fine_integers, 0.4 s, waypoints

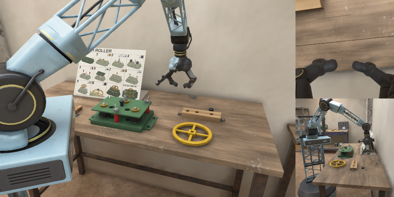R 711 482 92, 10 10 -99, -72 70 0, 32, tips 0 -28 158, 30 124 157, 0 27 160, -30 123 158. Base. Camera 244 -537 510, 24 88 -40, 96 -27 -1
71068,48201,9221,-11708,27694,789,3155,0,-2828,15751,3034,12443,15717,0,2657,15985,-3034,12349,15815,0,0,0

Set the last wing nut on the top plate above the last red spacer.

77641,49788,6650,-18098,23649,1726,3182,0,-2848,15756,3034,12463,15683,0,2689,15999,-3034,12489,15718,4,0,-3
